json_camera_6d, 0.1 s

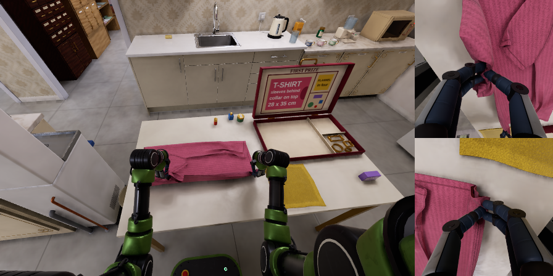R 256 185 874, 0 66 75, 38 69 -61, 0, tips 0 -5 145, 12 6 147, -12 4 146. L -203 171 787, 0 66 75, 26 -72 64, 0, tips 0 8 144, 12 -5 146, -12 -5 146. Base. Head -6 49. Camera 847, 0 -66 -75
{"right": {"position": [0.256, 0.185, 0.874], "rotation": [0.925, -0.289, 0.248, 0.381, 0.694, -0.612], "gripper": 0.000, "thumb": [0.000, -0.005, 0.145], "index": [0.012, 0.006, 0.147], "middle": [-0.012, 0.004, 0.146]}, "left": {"position": [-0.203, 0.171, 0.787], "rotation": [-0.967, -0.192, 0.170, 0.257, -0.724, 0.640], "gripper": 0.000, "thumb": [0.000, 0.008, 0.144], "index": [0.012, -0.005, 0.146], "middle": [-0.012, -0.005, 0.146]}, "base": [0.000, 0.000, 0.000], "head": [-0.099, 0.851]}

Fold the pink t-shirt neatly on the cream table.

{"right": {"position": [0.256, 0.178, 0.879], "rotation": [0.925, -0.289, 0.247, 0.380, 0.694, -0.612], "gripper": 0.000, "thumb": [0.000, 0.024, 0.127], "index": [0.012, -0.018, 0.134], "middle": [-0.012, -0.017, 0.134]}, "left": {"position": [-0.207, 0.147, 0.804], "rotation": [-0.967, -0.193, 0.169, 0.257, -0.729, 0.635], "gripper": 0.000, "thumb": [0.000, -0.019, 0.128], "index": [0.012, 0.017, 0.134], "middle": [-0.012, 0.018, 0.134]}, "base": [0.000, 0.000, 0.000], "head": [-0.098, 0.851]}
